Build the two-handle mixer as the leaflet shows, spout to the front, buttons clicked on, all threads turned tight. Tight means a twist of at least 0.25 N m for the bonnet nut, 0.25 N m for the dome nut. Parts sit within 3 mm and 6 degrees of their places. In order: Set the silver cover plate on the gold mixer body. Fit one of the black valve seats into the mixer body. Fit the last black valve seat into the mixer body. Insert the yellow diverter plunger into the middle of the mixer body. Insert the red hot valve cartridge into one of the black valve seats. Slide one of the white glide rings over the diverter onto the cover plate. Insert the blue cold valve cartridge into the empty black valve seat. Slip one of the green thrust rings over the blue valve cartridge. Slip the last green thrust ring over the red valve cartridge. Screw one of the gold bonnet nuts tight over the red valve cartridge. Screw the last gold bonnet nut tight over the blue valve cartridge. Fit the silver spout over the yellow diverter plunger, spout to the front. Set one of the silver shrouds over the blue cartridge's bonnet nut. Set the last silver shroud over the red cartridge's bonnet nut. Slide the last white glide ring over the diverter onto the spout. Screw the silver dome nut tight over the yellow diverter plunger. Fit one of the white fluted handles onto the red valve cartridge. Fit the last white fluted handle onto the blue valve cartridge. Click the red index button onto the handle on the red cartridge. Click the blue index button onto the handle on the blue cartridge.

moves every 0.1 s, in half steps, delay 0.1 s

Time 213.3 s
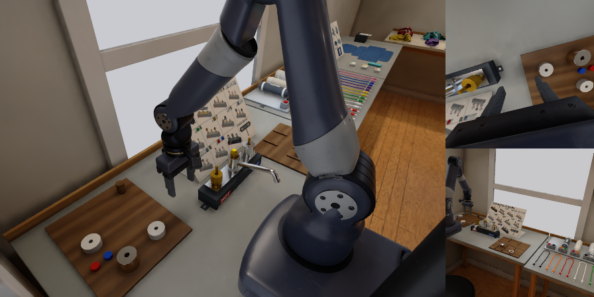C537 R474627368501600500441501419065e518498349

R436522423
R437524425
R436528423
R439530426
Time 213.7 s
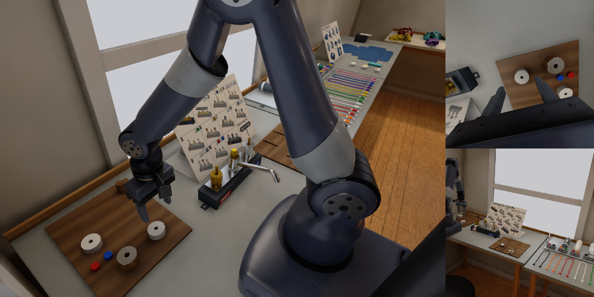C537 R460632351501600501441501419065e507503342

R442534428
R450538436
R459538450
R472534468
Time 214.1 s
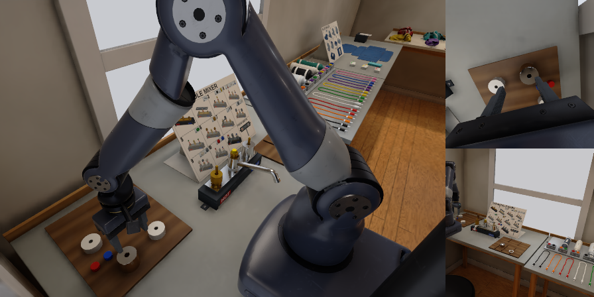C537 R447640336501600501441501419065e496511334

R486528483
R496520493
hold
R502500500
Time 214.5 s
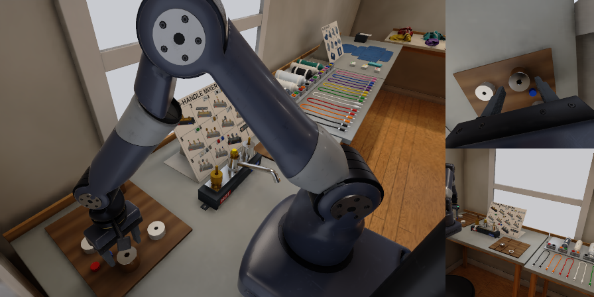C537 R444646333500600500441500419065e490516332

hold
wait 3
R503498503
hold
R505498503
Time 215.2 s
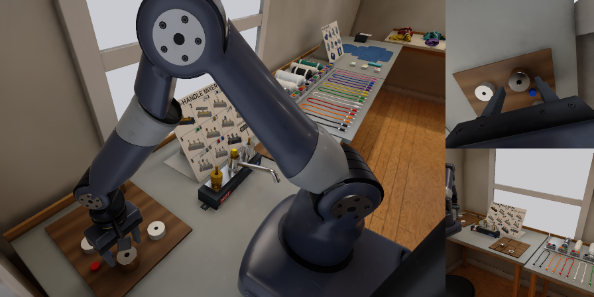C537 R444646333500600500441500419065e490516332

hold
hold
R500514500
R500528500
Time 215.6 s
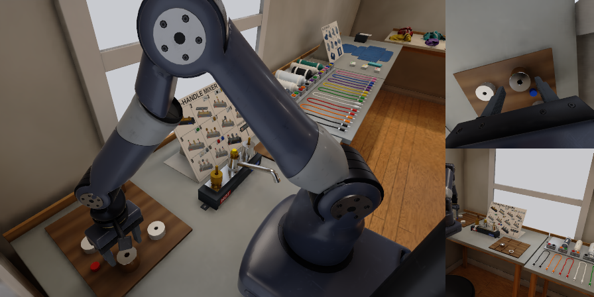C537 R444646333500600500441500419065e490516332

R502532501
R502530501
R502528501
R502522501
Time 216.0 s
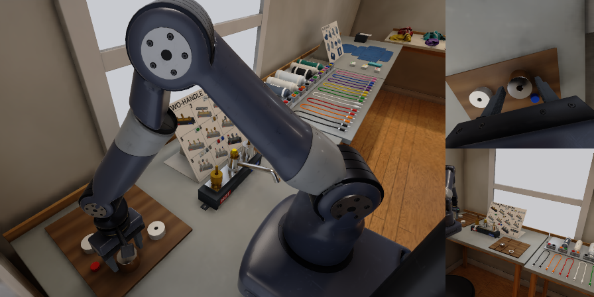C537 R444653333500600500441500419065e486521332

R502514501
R502510500
hold
hold
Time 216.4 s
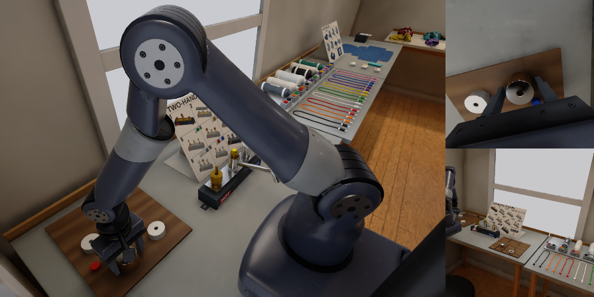C537 R444657333500600500441500419065e484523332

R502498501500500500474
R502498501
hold
hold
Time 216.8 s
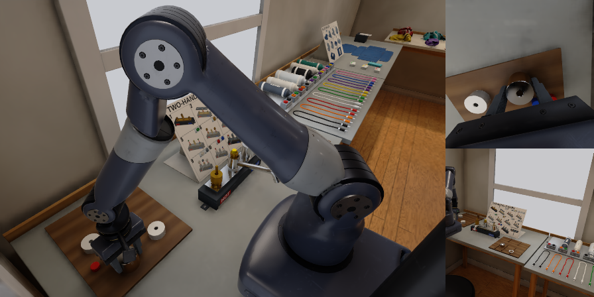C537 R444657333501600500441500419050e484524332

hold
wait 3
R502482501
R503464503
R513444513
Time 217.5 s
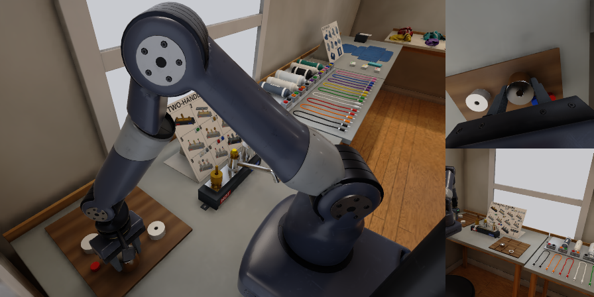C537 R444654333500600500441500419049e484523332

R527430526
R541426544
R552434555
R559442564
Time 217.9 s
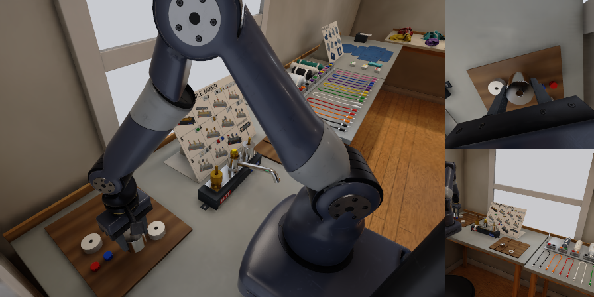C537 R451640340500600500441500419049e494512335

R562450570
R562454571
R564458571
R565460573
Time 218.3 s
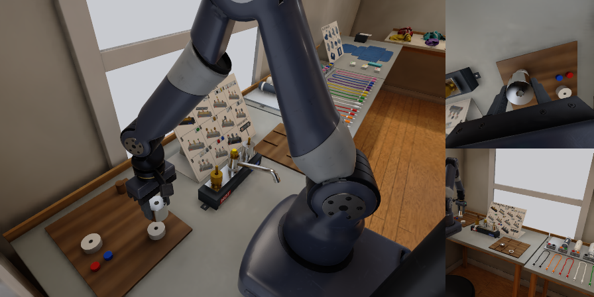C537 R464629355500600500441500419049e509502342

R565464573
R567468574
R567470574
R568474576
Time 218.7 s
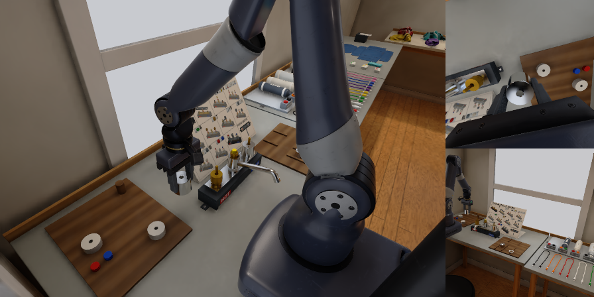C537 R479622371500600499441500419049e522496347

R568478578
R568486576
R565494575
R554512561
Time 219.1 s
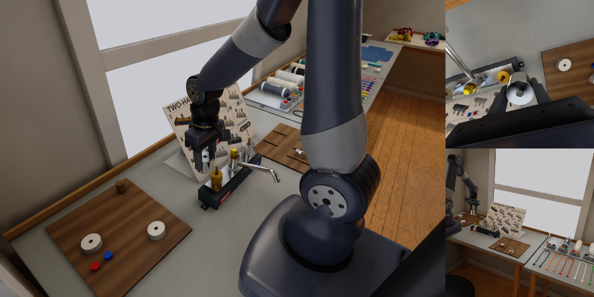C537 R493618387500600499441499419049e532493351

R537530545
R518548522
R506556509
R500546500
